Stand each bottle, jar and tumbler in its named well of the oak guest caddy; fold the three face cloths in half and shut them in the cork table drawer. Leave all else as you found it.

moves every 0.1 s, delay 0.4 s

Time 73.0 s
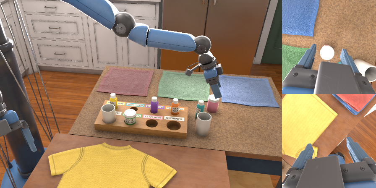C535 R411642374528591469426500433094e338630434 L584660483541591492480500402068e482591501

R500518500e501520499 L500519500e500521500
R500515500e502520498 L500515500e499522500
R500508500e503514498 L500508500e498517500
hold
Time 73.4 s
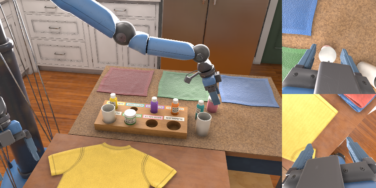C535 R411651374528591469426500433094e338639434 L584669483541591492480500402068e482600501

hold
R499501501
hold
hold
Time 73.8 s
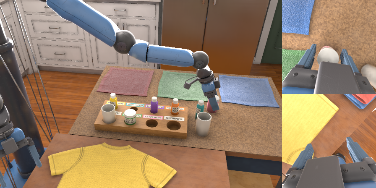C535 R411659374528591469426500433094e339647433 L584677483541591492480500402068e482609501

L500500500500500500497
hold
hold
L499500500500500500497
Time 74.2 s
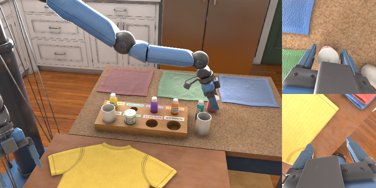C535 R411659374528591469426500433094e339647433 L584677483541591492480500402068e482609501

hold
L500500500500500500497
hold
L500500500500500500497
hold
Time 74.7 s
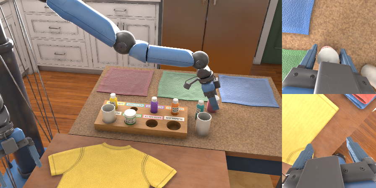C535 R411659374528591469426500433094e339647433 L584677483541591492480500402062e482609501

L500499500500500500497
hold
L500500501500500500497
hold
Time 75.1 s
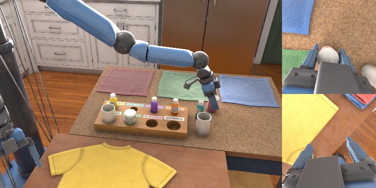C535 R411659374528591469426500433094e339647433 L584677483541591492480500402056e482609501

L500499500500500500497
hold
L500499500500500500497
hold
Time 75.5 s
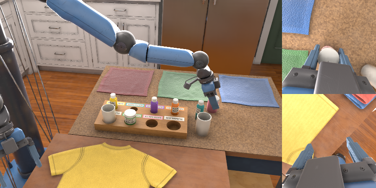C535 R411659374528591469426500433094e339647433 L584677483541591492480500402050e482608501

L499499500500500500497
hold
hold
hold
hold
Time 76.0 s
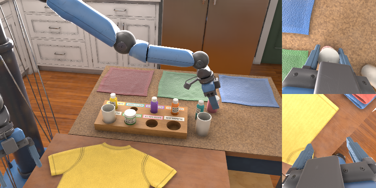C535 R411659374528591469426500433094e339647433 L584677483541591492480500402048e482608501

L500499500
hold
L500498500
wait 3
L499493500
L499485501
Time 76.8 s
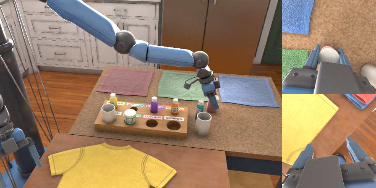C535 R411659374528591469426500433094e339647433 L584677483541591492480500402048e482608501

L499477501
L499471500
L500464500
L499459500
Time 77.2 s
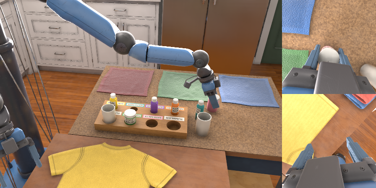C535 R411659374528591469426500433094e339647433 L584674483541591492480500402048e482609501

L493458497
L484462493
L472476487500501500500
L462491483
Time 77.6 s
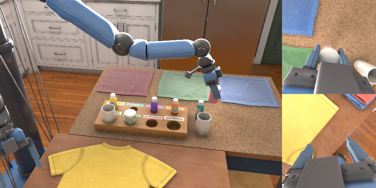C535 R411659374528591469426500433094e339647433 L583661483541591492480500402048e481611501

L457499481500501500500
L456500480
L456501481500501500500
L456501481500502500500
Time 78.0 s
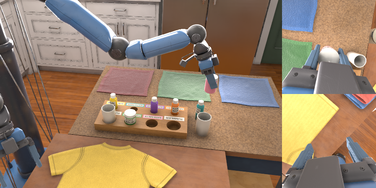C535 R411659374528591469426500433094e339647433 L575647479541591491479500402048e477615500

L456501480
L457501480
L457501480500501501500
L456501480499502501500
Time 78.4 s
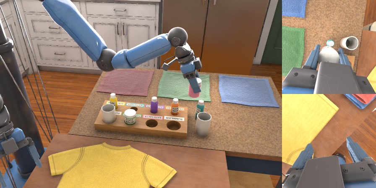C535 R411659374528591469426500433094e339647433 L558647472542590491478501402048e464627498

L456501480
L456502481500501500500
L458506481500502500500
L462512483
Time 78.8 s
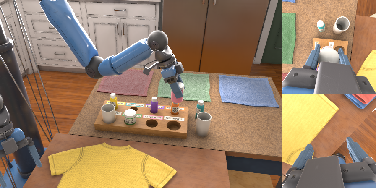C535 R411659374528591469426500433094e339647433 L539647464541591490476500403048e451635496

L474523489
L488533495
L496533498
L499527500
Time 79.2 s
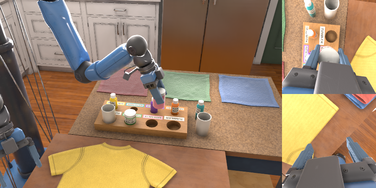C535 R411659374528591469426500433094e339647433 L518649454541590489474500404048e439640495

L500519500
L500512500
L500505500
hold
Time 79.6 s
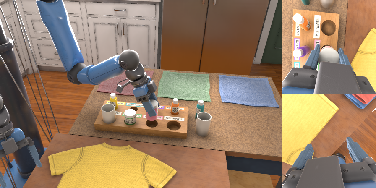C535 R411659374528591469426500433094e339647433 L513662452541591489474500404048e430644499

hold
L500500501
L500503500
L500505500
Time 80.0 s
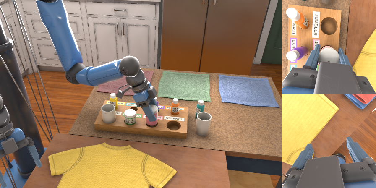C535 R411659374528591469426500433094e339647433 L513667452541591488474500404048e428645500

L500505500
L500504501
L499504500
L499505500
L500505500
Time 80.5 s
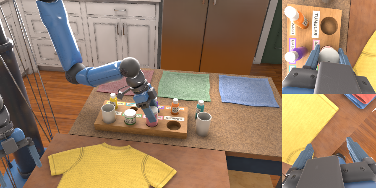C535 R411659374528591469426500433094e339647433 L513668452541590488473500404048e428645500

L500504500
L500504500
L500504500
L500505500
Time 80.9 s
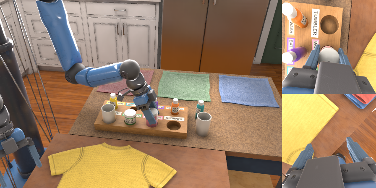C535 R411659374528591469426500433094e339647433 L513671452541591488473500404048e427645501

L499505500
L499504500
L500503500
hold
